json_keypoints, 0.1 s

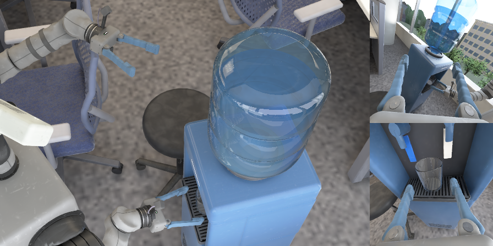R 451 -118 727, 91 -22 -34, -24 -97 0, 104. L 522 216 1090, 37 -93 -7, -89 -38 25, 124. Camera -2 -620 2227, 35 43 -83, 79 -62 2
{"right": {"points": [341.2, -91.1, 768.1, 465.5, -57.6, 727.2, 436.1, -178.0, 727.1]}, "left": {"points": [477.3, 327.1, 1097.9, 457.8, 188.9, 1107.5, 586.3, 243.3, 1071.8]}}

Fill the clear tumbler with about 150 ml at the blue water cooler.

{"right": {"points": [381.7, -100.3, 753.5, 505.9, -66.6, 712.4, 476.5, -187.1, 712.1]}}
